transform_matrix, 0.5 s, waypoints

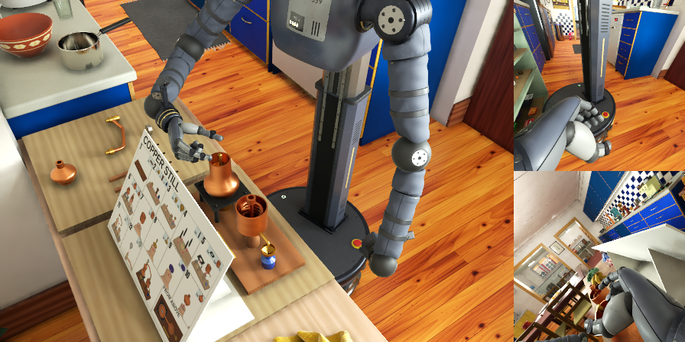R 472 -3 1029, -42 90 -14, 90 43 2, 40, tips 15 9 124, 15 84 126, 6 44 74, -10 40 65, -22 39 59. L 113 367 584, -58 21 -79, 33 94 1, 37, tips 15 -21 124, 21 -72 126, 4 -73 125, -13 -73 121, -28 -75 109. Base. Camera 1017 637 1758, -53 -48 -70, -67 74 0
right matrix: -0.075 0.904 -0.421 0.472 0.117 0.427 0.897 -0.003 0.990 0.018 -0.138 1.029; gripper: 0.040; thumb: 0.015 0.009 0.124; index: 0.015 0.084 0.126; middle: 0.006 0.044 0.074; ring: -0.010 0.040 0.065; little: -0.022 0.039 0.059
left matrix: -0.745 0.329 -0.580 0.113 0.251 0.944 0.214 0.367 0.618 0.013 -0.786 0.584; gripper: 0.037; thumb: 0.015 -0.021 0.124; index: 0.021 -0.072 0.126; middle: 0.004 -0.073 0.125; ring: -0.013 -0.073 0.121; little: -0.028 -0.075 0.109
base: 0.000 0.000 0.000

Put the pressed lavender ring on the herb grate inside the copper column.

right matrix: 0.060 0.938 -0.341 0.439 0.369 0.296 0.881 -0.096 0.927 -0.179 -0.329 1.043; thumb: 0.015 0.010 0.125
left matrix: -0.745 0.330 -0.580 0.113 0.252 0.944 0.214 0.367 0.618 0.014 -0.786 0.584; thumb: 0.015 -0.020 0.124; index: 0.021 -0.073 0.125
